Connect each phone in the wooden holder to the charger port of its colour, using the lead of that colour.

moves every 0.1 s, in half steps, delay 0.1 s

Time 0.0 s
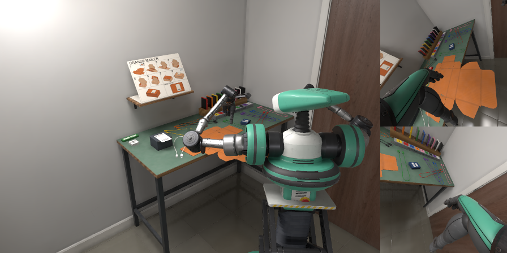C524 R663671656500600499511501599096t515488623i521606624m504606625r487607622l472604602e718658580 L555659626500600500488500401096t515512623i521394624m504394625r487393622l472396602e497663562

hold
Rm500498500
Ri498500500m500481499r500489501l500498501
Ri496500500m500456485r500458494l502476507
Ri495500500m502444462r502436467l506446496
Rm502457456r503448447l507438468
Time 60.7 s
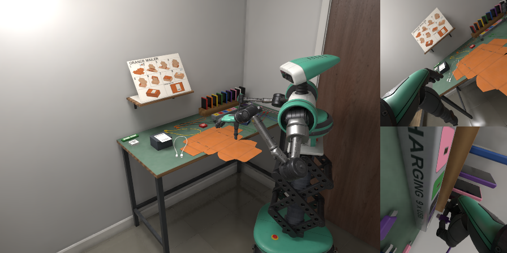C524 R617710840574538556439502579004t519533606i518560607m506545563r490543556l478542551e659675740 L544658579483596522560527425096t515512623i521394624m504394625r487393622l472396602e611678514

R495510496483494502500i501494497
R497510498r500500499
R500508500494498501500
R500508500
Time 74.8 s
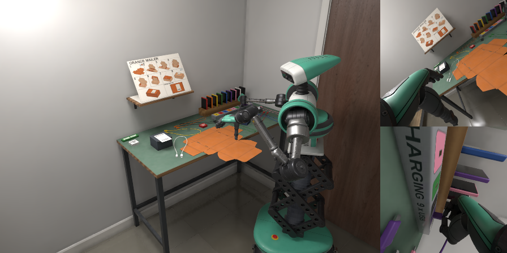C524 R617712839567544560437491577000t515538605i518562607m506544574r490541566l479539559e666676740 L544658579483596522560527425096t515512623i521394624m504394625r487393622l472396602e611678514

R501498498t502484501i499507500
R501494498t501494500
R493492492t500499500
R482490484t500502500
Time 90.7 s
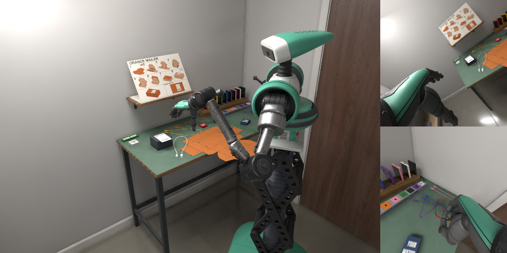C524 R628673756469591526565500576000t517540607i519552608m507545563r490543557l478542551e664654652 L489618525483596522560527425096t515512623i521394624m504394625r487393622l472396602e555641465

R508428509500510500500e496482532
R508428509500510500500e495480534
R508428509500510500500e495478536
R508428509500510500500e495476536
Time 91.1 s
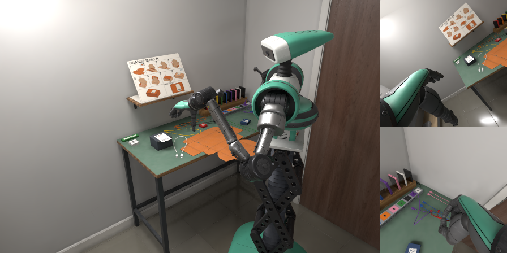C524 R630658758471591529570500571000t517540607i519552608m507545563r490543557l478542551e663650659 L489617525483596522560527425096t515512623i521394624m504394625r487393622l472396602e555641465

R508428509500510500500e492474537
R508428509500510500500e492470537
R507438508500510500500
R506448505500508500500
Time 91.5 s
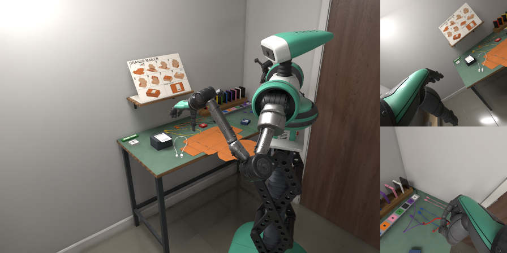C524 R632643760473591531575500566000t517540607i519552608m507545563r490543557l478542551e662644666 L489617525483596522560527425096t515512623i521394624m504394625r487393622l472396602e555641465

R505460504500506500500
R503474502
hold
R499496502
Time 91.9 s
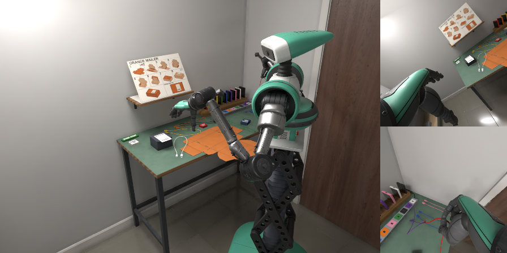C524 R633636761474591532578500563000t517540607i519552608m507545563r490543557l478542551e661642669 L489618525483596522560527425096t515512623i521394624m504394625r487393622l472396602e555641465

hold
hold
hold
hold
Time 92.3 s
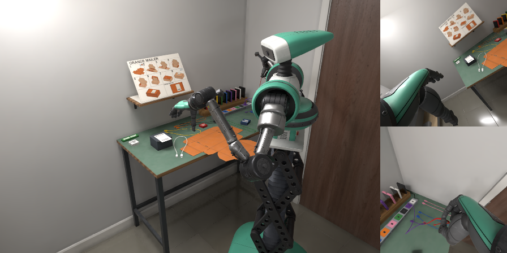C524 R633636761474591532578500563000t517540607i519552608m507545563r490543557l478542551e661641669 L489617525483596522560527425096t515512623i521394624m504394625r487393622l472396602e555641465

hold
hold
hold
hold
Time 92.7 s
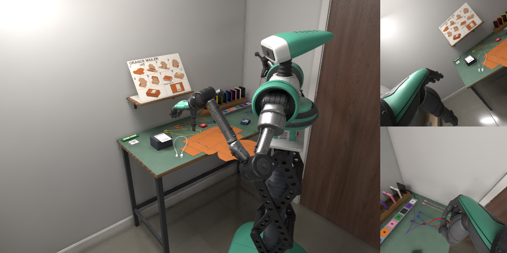C524 R633636761474591532578500563000t517540607i519552608m507545563r490543557l478542551e661641669 L489617525483596522560527425096t515512623i521394624m504394625r487393622l472396602e555641465

hold
hold
hold
hold
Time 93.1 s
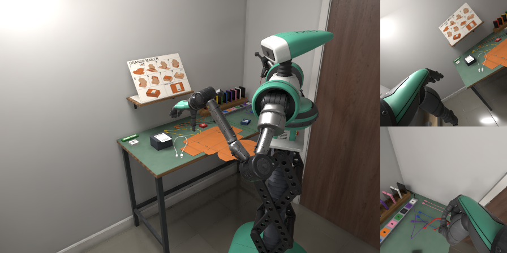C524 R633636761474591532578500563000t517540607i519552608m507545563r490543557l478542551e661641669 L489617525483596522560527425096t515512623i521394624m504394625r487393622l472396602e555641465

hold
hold
hold
hold
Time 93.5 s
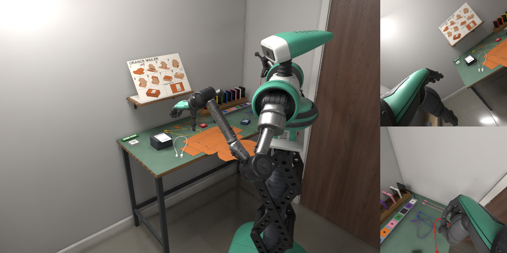C524 R633636761474591532578500563000t517540607i519552608m507545563r490543557l478542551e661641669 L489618525483596522560527425096t515512623i521394624m504394625r487393622l472396602e555641465

hold
hold
hold
hold
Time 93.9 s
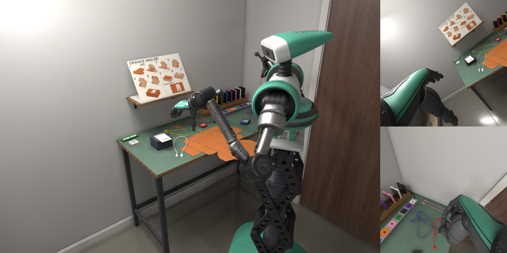C524 R633636761474591532578500563000t517540607i519552608m507545563r490543557l478542551e661641669 L489618525483596522560527425096t515512623i521394624m504394625r487393622l472396602e555641465

hold
hold
hold
hold
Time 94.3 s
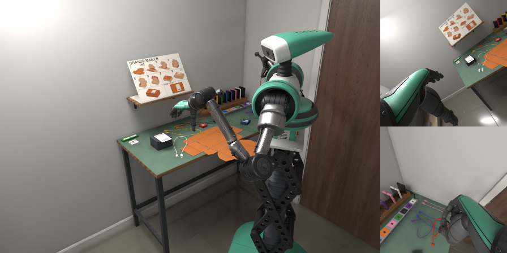C524 R633636761474591532578500563000t517540607i519552608m507545563r490543557l478542551e661641669 L489618525483596522560527425096t515512623i521394624m504394625r487393622l472396602e555641465

hold
hold
hold
hold
